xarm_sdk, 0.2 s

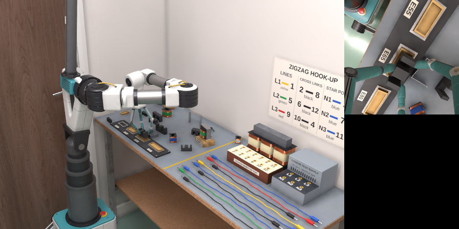R 343 -81 855, 11 -3 -99, 99 4 11, 42, tips 0 -20 200, 27 16 200, -27 16 199. Base. Camera -622 -1761 1837, 51 75 -42, 82 -57 0
arm.set_servo_cartesian([343.2, -81.2, 854.8, 173.6, 2.0, 92.3])
arm.set_gripper_position(205)
arm.move_thumb(0.0, -19.5, 200.4)
arm.move_index(26.8, 16.1, 200.3)
arm.move_middle(-27.4, 15.8, 199.3)
base.move(0.0, 0.0, 0.0)

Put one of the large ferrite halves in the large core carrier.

arm.set_servo_cartesian([342.5, -81.0, 850.8, 173.6, 1.7, 92.7])
arm.set_gripper_position(133)
arm.move_thumb(0.0, -10.4, 198.0)
arm.move_index(24.6, 9.2, 199.4)
arm.move_middle(-25.9, 9.6, 198.5)
